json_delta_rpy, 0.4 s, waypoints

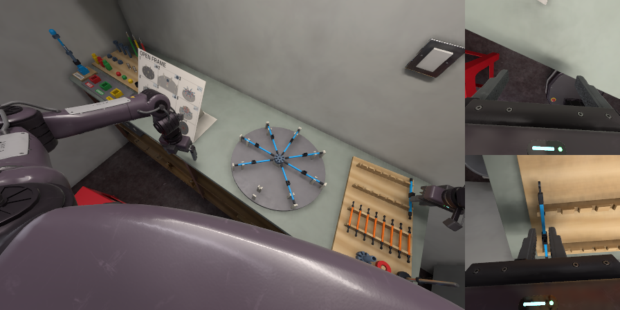R 481 -609 829, 25 -6 -97, 23 97 -1, 20. L 436 332 829, 0 0 -100, 0 -100 0, 110. Base. Camera 121 17 1484, 49 13 -86, 26 -96 0

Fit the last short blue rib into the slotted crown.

{"right": {"position": {"x": 0.1, "y": 1.7, "z": -30.6}, "rotation": {"roll": 0.6, "pitch": -0.3, "yaw": 0.0}}, "left": {"position": {"x": -0.2, "y": -0.1, "z": 0.1}, "rotation": {"roll": -0.1, "pitch": -0.1, "yaw": 0.0}}}
